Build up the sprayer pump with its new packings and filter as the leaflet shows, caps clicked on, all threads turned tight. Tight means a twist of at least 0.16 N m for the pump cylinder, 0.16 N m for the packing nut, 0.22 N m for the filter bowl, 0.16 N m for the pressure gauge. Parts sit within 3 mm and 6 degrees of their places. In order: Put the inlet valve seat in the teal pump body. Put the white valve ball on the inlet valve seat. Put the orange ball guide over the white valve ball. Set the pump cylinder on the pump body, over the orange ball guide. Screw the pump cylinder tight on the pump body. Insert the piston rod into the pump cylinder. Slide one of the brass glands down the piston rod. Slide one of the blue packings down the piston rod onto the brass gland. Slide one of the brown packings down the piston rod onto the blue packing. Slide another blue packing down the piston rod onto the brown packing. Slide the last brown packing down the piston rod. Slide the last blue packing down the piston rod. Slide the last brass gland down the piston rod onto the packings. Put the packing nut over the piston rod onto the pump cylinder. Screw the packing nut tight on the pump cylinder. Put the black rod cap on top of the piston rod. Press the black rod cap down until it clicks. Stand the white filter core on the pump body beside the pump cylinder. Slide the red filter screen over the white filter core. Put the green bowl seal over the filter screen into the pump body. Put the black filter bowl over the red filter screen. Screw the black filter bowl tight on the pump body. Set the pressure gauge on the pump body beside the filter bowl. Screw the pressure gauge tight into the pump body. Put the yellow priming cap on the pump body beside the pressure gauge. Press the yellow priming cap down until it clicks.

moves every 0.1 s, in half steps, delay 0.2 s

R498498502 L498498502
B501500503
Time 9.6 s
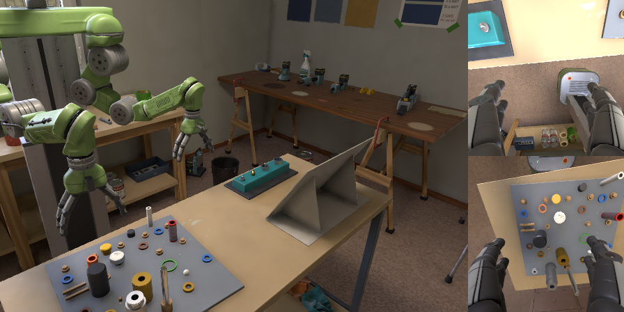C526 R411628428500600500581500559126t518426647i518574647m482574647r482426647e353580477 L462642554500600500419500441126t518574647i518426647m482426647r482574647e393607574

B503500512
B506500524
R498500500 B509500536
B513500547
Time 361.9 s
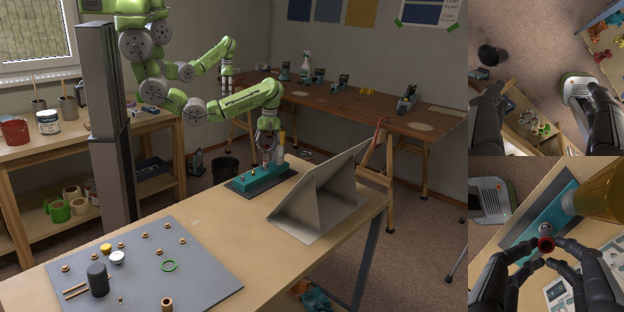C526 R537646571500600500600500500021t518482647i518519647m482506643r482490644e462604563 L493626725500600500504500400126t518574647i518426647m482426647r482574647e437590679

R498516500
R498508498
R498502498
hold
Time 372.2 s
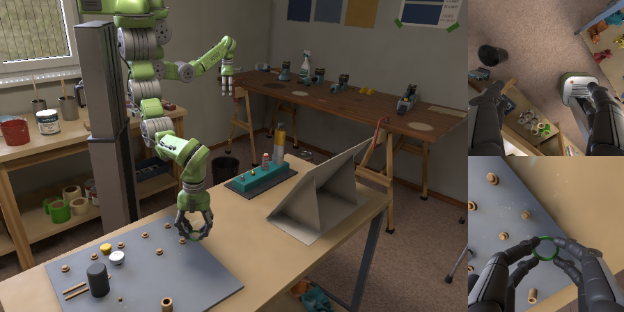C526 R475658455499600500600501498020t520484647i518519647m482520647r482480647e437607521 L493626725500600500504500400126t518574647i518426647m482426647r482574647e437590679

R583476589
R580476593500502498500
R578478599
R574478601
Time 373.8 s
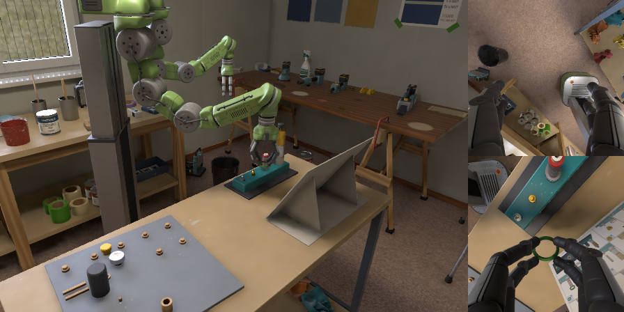C526 R531642539500600499600500497020t519484646i518519647m482520647r482480647e459605552 L493626725500600500504500400126t518574647i518426647m482426647r482574647e437590679

R511496609502502500500i500479491m500480492r500521491
R507500587
R503508560
R499508534t499509496i500485494m500486494r500515494
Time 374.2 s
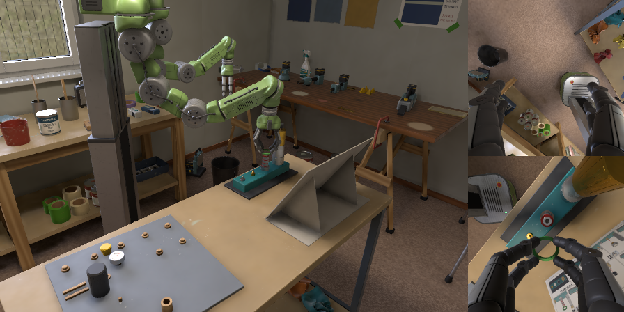C526 R536641567499600499600500497020t519484646i518519647m482520647r482480647e463604562 L493626725500600500504500400126t518574647i518426647m482426647r482574647e437590679

hold
Rm500486495
hold
hold
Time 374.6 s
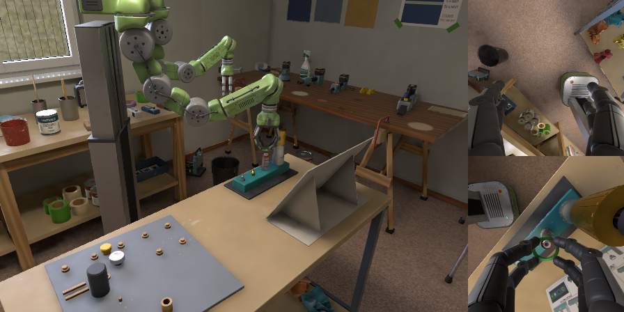C526 R536642577499600500600501496020t519484646i518519647m482520646r482480647e464604566 L493626725500600500504500400126t518574647i518426647m482426647r482574647e437590679

hold
hold
R498500496
hold
hold
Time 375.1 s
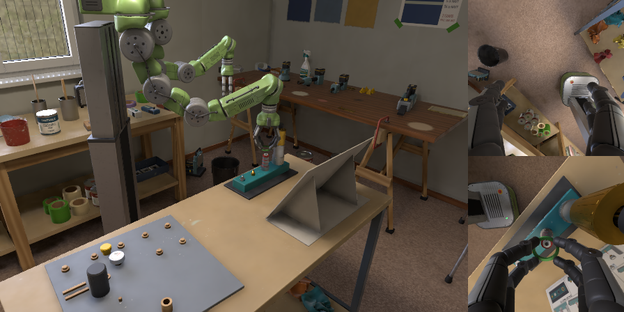C526 R536642576499600500600501496020t519484646i518519647m482520646r482480647e464604565 L493626725500600500504500400126t518574647i518426647m482426647r482574647e437590679

hold
R498504498
R500510498500500498500
R500514496
R500516496
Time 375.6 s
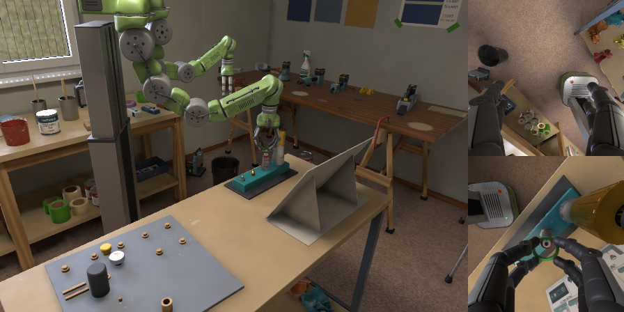C526 R537643576500600500600500496020t519484646i518519647m482520646r482480647e464604565 L493626725500600500504500400126t518574647i518426647m482426647r482574647e437590679

R498516498
R498516498
R498518498
R496520500
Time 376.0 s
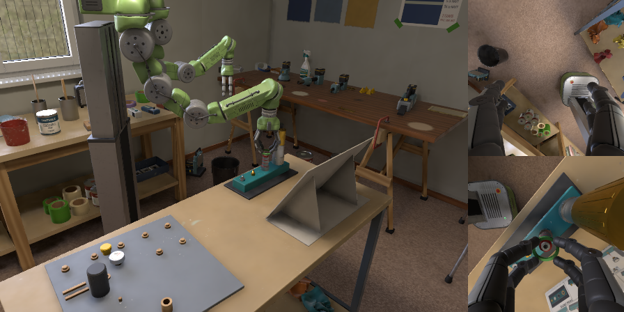C526 R537647576500600500600500496020t519484646i518519647m482520646r482480647e463606565 L493626725500600500504500400126t518574647i518426647m482426647r482574647e437590679

R496526500
R498534498
R498540498
R498542498
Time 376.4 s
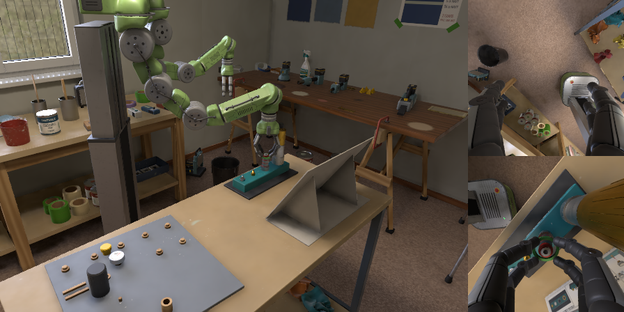C526 R537652576500600500600500496020t519484646i518519647m482520646r482480647e462608565 L493626725500600500504500400126t518574647i518426647m482426647r482574647e437590679

R498538498
R498530498
R496518500
R496508500
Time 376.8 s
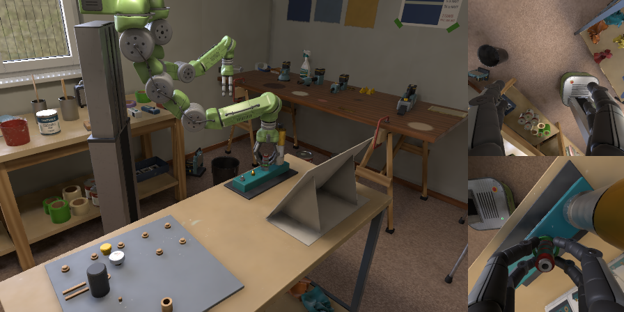C526 R537660576500600500600500496020t519484646i518519647m482520646r482480647e461609565 L493626725500600500504500400126t518574647i518426647m482426647r482574647e437590679

R496502500
R494500499
R494500497
R496498496
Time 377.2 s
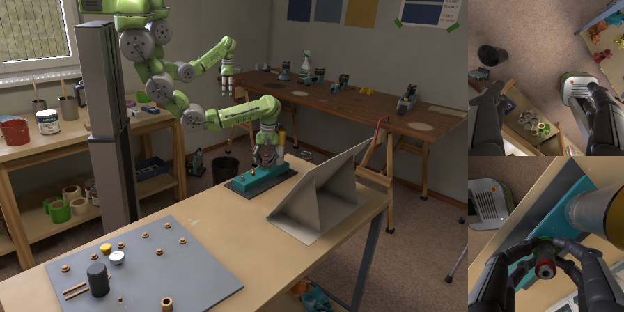C526 R537663576500600500600500496020t519484646i518519647m482520647r482480647e461610565 L493626725500600500504500400126t518574647i518426647m482426647r482574647e437590679

R499498494t499510496i500483494m500485494r500516494
R501498494t499511496i500481493m500483494r500518494
R502500496t499510496i500483494m500485494r500516494
Rt499511496i500482493m500483494r500518494
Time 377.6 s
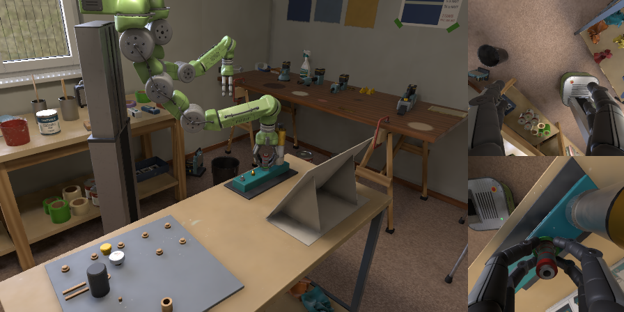C526 R537663576500600500600500496020t519484646i518519647m482520647r482480647e460610565 L493626725500600500504500400126t518574647i518426647m482426647r482574647e437590679

R502500498t499513495i500480492m500481492r500521492
R502500500t499514494i500479491m500480492
R500500502r500522491
R496500502
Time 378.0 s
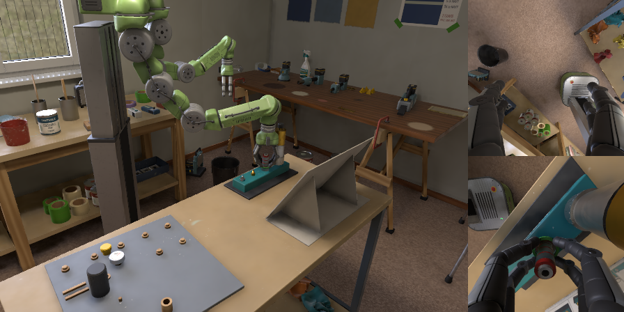C526 R537663576500600500600500496020t519483646i518519647m482519646r482479647e461610565 L493626725500600500504500400126t518574647i518426647m482426647r482574647e437590679

R496500500
R496502498
R496508498
R496512498
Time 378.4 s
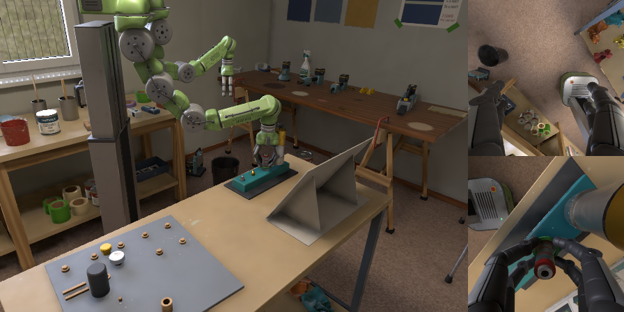C526 R537663576500600500600500496020t519483646i518519647m482519647r482479647e461610565 L493626725500600500504500400126t518574647i518426647m482426647r482574647e437590679

R496512498
hold
hold
hold
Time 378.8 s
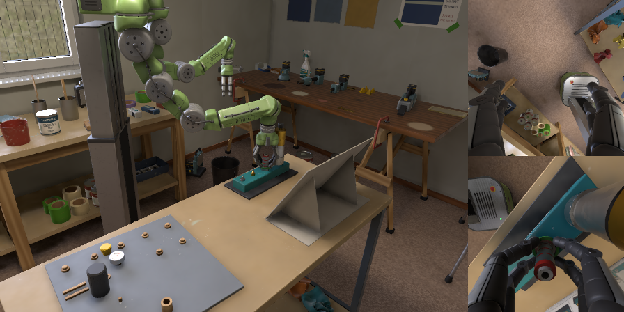C526 R537663576501600500600499496020t519484646i518519647m482519647r482479647e461610565 L492626725500600500504500400126t518574647i518426647m482426647r482574647e437590679

R496520498
R496530498
R496532498
R496528498
R496522498
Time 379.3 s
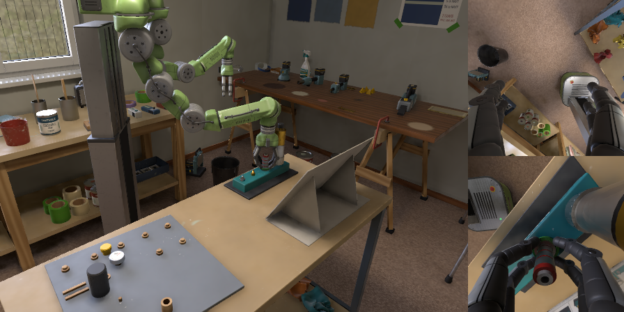C526 R537665576501600500600499496020t519484646i518519647m482519647r482479647e461610565 L493626725500600500504500400126t518574647i518426647m482426647r482574647e437590679

hold
hold
hold
R494506497t499512495i500482492m500483493r500520492
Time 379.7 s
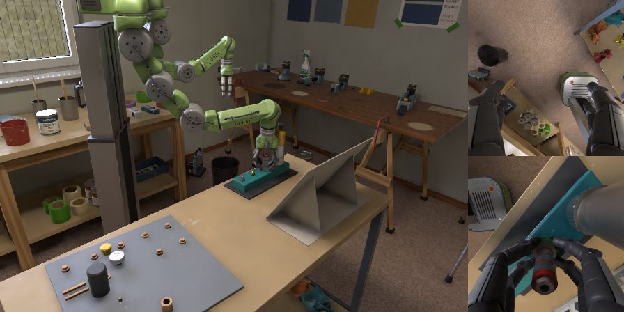C526 R537667576501600500600499496020t520483646i518519647m482519646r482479647e461610565 L492626725500600500504500400126t518574647i518426647m482426647r482574647e437590679

R494498497t499504498i500491497m500492497r500510497
R496496498t499494500i500503499m500503499r500499499
Rt499491500i500507500m500507500r500495500
Rt499490501i500508501m500508501r500494500
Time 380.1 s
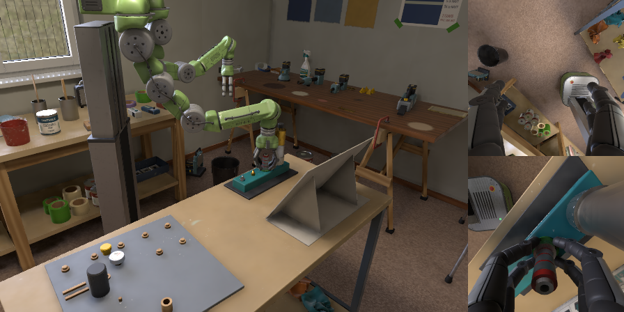C526 R537667576500600500600500496020t519483646i518519646m482519646r482479647e461610565 L493626725500600500504500400126t518574647i518426647m482426647r482574647e438590679

Ri500506501m500505501
Rt500498500i500502500r500498500
hold
Rt500501500
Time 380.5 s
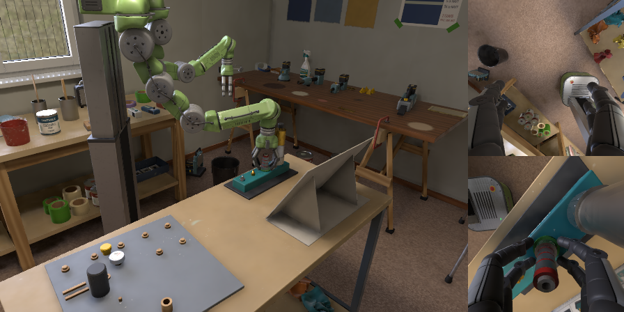C526 R537666576500600500600500496036t518474647i518526647m482526647r482474647e460611565 L493626725500600500504500400126t518574647i518426647m482426647r482574647e437590679

hold
R496494498t500497500i500504500m500503500r500497500
R496474498t500494500i500506500m500506500r500494500
R496450498
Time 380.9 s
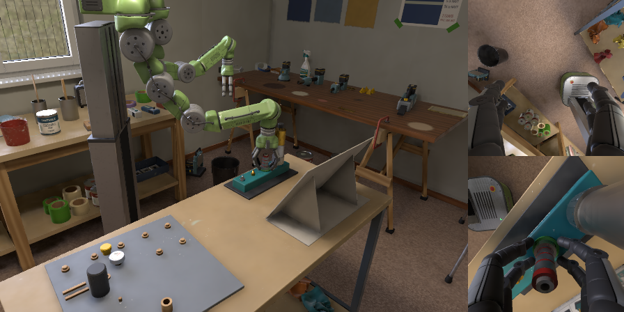C526 R537667576500600500600500496036t518474647i518526646m482526647r482474647e460610565 L493626725500600500504500400126t518574647i518426647m482426647r482574647e437590679

R496424496
R493410485
R482412454500496500500
R467428421500490502500
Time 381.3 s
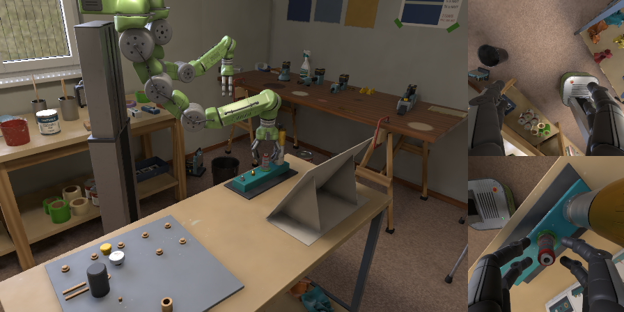C526 R537655575501600500600499496047t518468647i518531647m482532647r482468647e461609565 L493626725500600500504500400126t518574647i518426647m482426647r482574647e437590679

R453448396500488502500
R446466385500486502500
R440478380500484502500
R438482380500484502500
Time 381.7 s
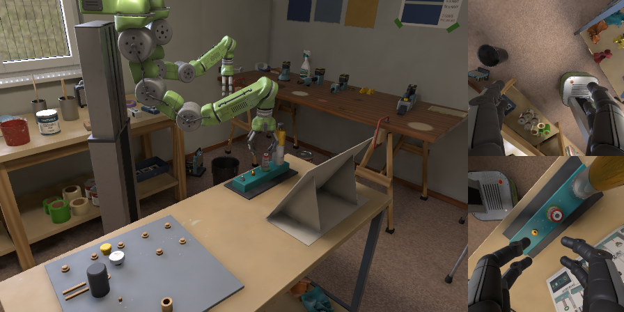C526 R530641559501600501600499503048t518468647i518532647m482532647r482468647e458607559 L493626725500600500504500400126t518574647i518426647m482426647r482574647e437590679

R438488380498484502500
R436492382498484502500
R432496384498484502500
R429496386498486502500
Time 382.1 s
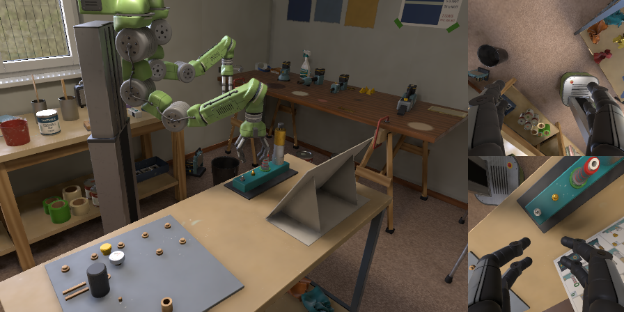C526 R517637534501600501599499515048t518468647i518532647m482532647r482468647e448604551 L493626725500600500504500400126t518574647i518426647m482426647r482574647e437590679

R425500385498486502500
R423502387500484502500
R421504389500484502500
R421504391498484502500
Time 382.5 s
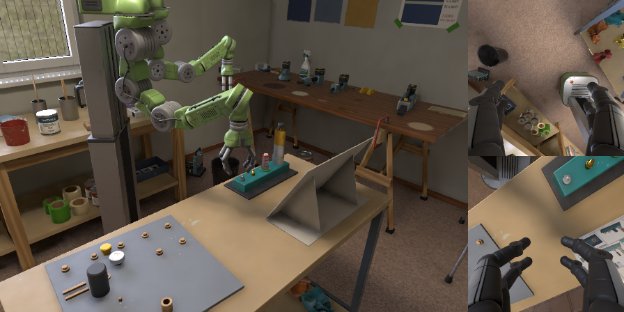C526 R503637511501600501597499525048t518468647i518532647m482532647r482468647e440602545 L493626725500600500504500400126t518574647i518426647m482426647r482574647e437590679

R419506393498486502500
R417506395498486502500
R414506396498484500500
R412506398498484500500
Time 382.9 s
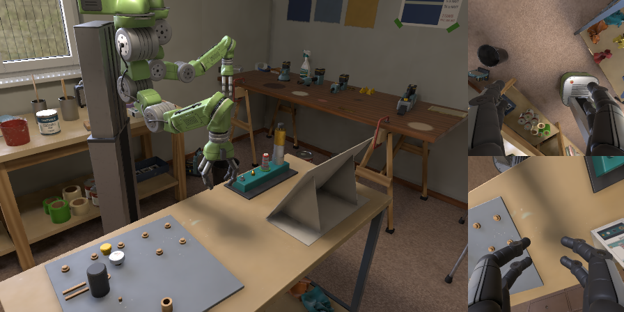C526 R489638491500600501594499534048t518468647i518532647m482532647r482468647e435600539 L493626725500600500504500400126t518574647i518426647m482426647r482574647e437590679

R410508400498486502500
R408510402498486502500
R406512404498484502500
R404512407498484502500
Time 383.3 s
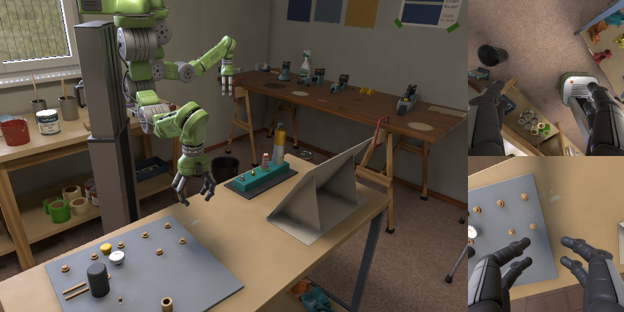C526 R469639467500600501589499545048t518468647i518532647m482532647r482468647e432599531 L493626725500600500504500400126t518574647i518426647m482426647r482574647e437590679

R403512409498486500500
R401514409498486500500
R399514411498484502500
R399516415498484502500
